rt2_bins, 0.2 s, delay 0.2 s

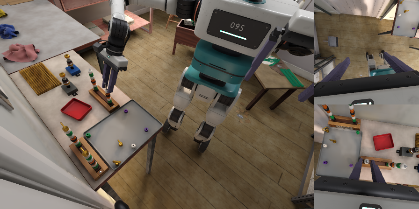R 467 -391 141, 36 -9 -93, -25 -97 0, 31. L 379 159 394, 0 0 -100, 0 -100 0, 128. Base. Camera 802 10 667, -56 -25 -79, -49 87 8

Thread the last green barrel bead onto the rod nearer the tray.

0 159 126 117 130 135 128 202 128 128 128 128 128 128 0 128 128 128
